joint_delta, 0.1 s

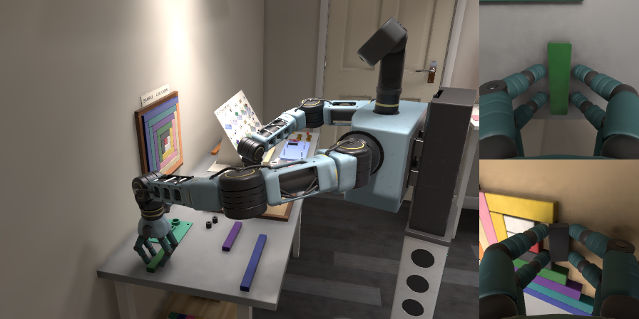R joints 87 -2 -101 77 79 -97 -31, 456 15 32, 13 -34 -93, -33 87 -36, 20, tips 19 -18 130, 19 18 131, -19 18 131, -19 -18 131. L joints 88 63 -102 73 93 -77 26, 518 447 18, 0 0 -100, -96 -29 0, 28, tips 18 22 131, 19 -22 131, -19 -22 131, -19 22 131. Torso joints 630. Base. Camera -154 1069 675, 50 -78 -38, -85 -53 -1

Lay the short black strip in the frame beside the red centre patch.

R497508503492504494518485t500504499i500493498m500495498r500505499 Lt500499500i500500500m500500500r500499500 B500500500
